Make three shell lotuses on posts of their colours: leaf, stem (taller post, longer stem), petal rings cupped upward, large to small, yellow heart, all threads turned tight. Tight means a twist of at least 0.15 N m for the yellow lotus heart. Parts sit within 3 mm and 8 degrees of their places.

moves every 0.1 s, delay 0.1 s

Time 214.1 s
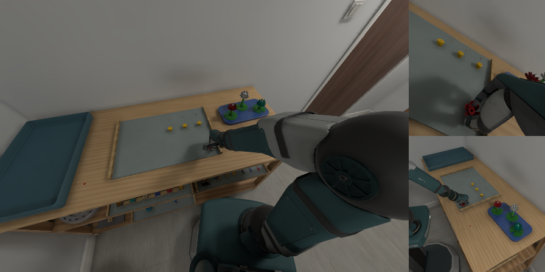C553 R508647346483599498490500599013t516524624i516561625m507544571e542529263

R500494500t501514497m500500497
R500490500m500500497
R500486500
R500485500m500500497
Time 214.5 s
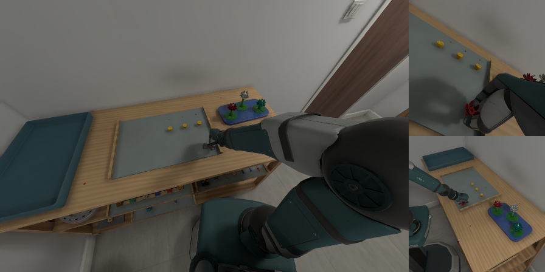C553 R508644346483599498490500599013t516524624i516562626m507544568e543529261

R500486500
R500491500m500500497
hold
hold
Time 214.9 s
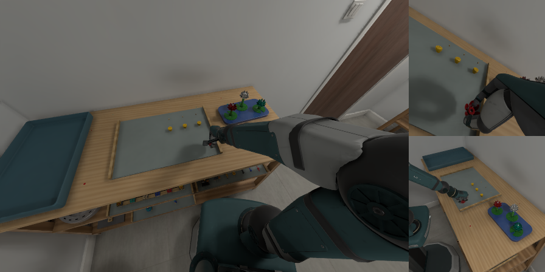C553 R508639346483599498490500599013t516524624i516562626m507544564e544529256

Rm500501498
R500499500
R502494504
R505487509500502500500
R510483517500504500500
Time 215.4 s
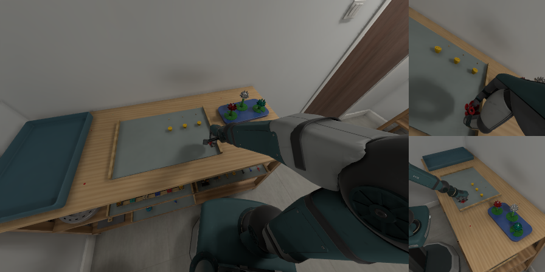C553 R508637347483599499491500600014t516524624i516562626m507545562e545529256

R516482526500506500500
R521482536500508500500
R526481544500509500500
R530481549500510500500
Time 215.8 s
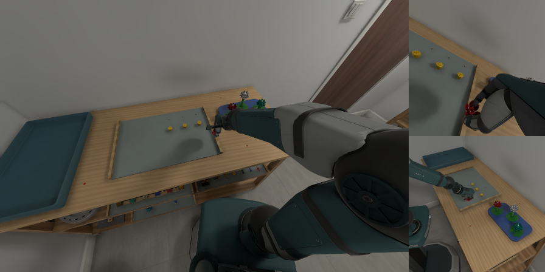C553 R516629361483599500501500600014t516524624i516562626m507545562e544529260

R533481553500510500500
R534482554500509499500
R534482554501508499500
R532484550501507500500
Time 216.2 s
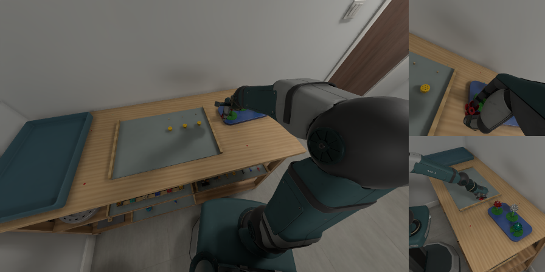C553 R527622380483599501513501599014t516524624i516562626m507545562e543530270

R529487544501506500500
R524492537501505500500
R519497530501504500500
R514501521
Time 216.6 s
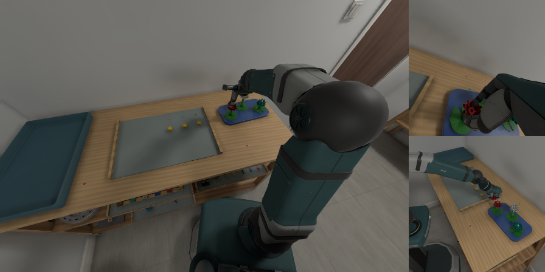C553 R537618397483599503521501598014t516524624i516562626m507545562e544533283

R510504513501501500500
R506505507501501500500
R503504503
hold
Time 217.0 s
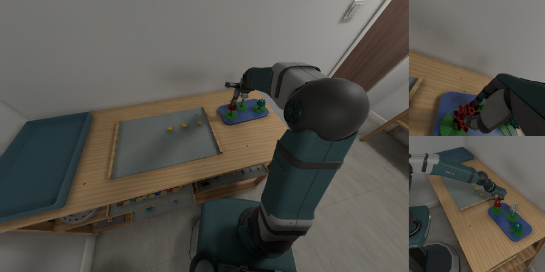C553 R540619402483599504523500597014t516524624i516562626m507545562e545536289

hold
hold
R500501499
hold
R500502499t502514497
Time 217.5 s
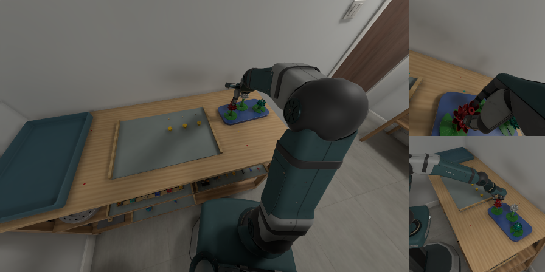C553 R540620402483599504523500597014t516524624i516562626m507545562e545536289

R500504500
R500506500
R500506500
R500505500
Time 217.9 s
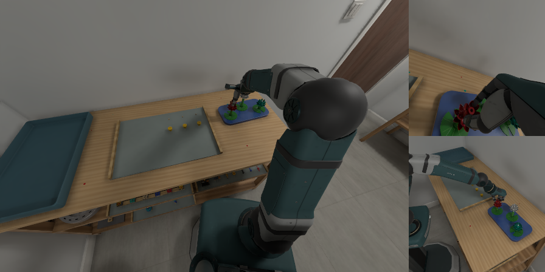C553 R540621402483599504523500597014t516524624i516562626m507545562e545536289

R500505500
R500506500
R500505500
hold
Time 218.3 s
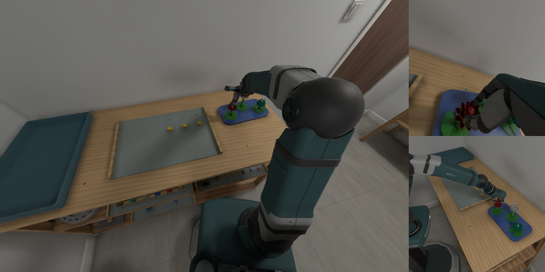C553 R540624402483599504523500597014t516524624i516562626m507545562e545536290

hold
Rt501507499i501493498
Rt500499500i500499500
Rt500498500i500502500
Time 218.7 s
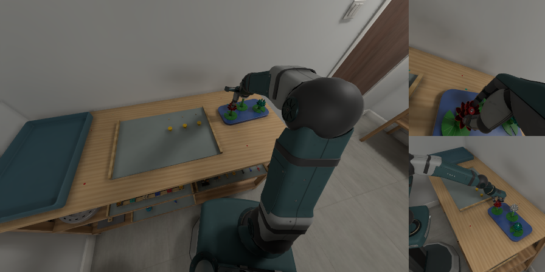C553 R540624402483599504523500597014t516524624i516562626m507545562e545536291

Rt500496500i500504500
Rt500489500i500515499m500500502
Rt499485500i499519499m500497504
Rt499483500i499521499m500498508
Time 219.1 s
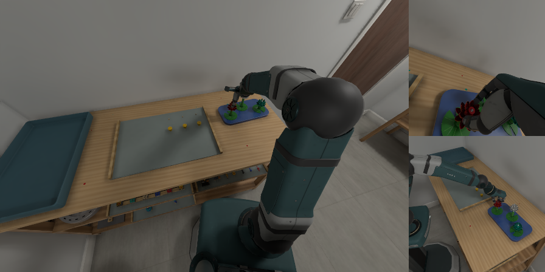C553 R540624402483599504523500597018t516523624i516566624m507545564e545536291

Rt499488500i499513500m499500508
Rt500502500i500500501m499501506
Rt500507500i500495501m500501504
Rt500507500m500500502
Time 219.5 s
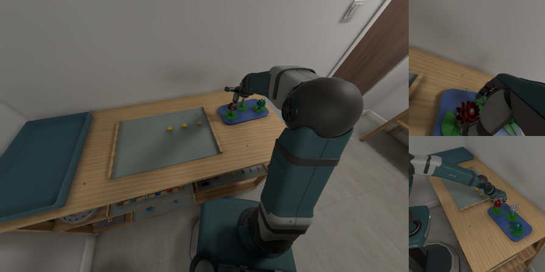C553 R540624402483599504523500597037t515510624i515582625m506543572e545536291

hold
Ri500499500
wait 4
R500499500
R500495500
R499488499
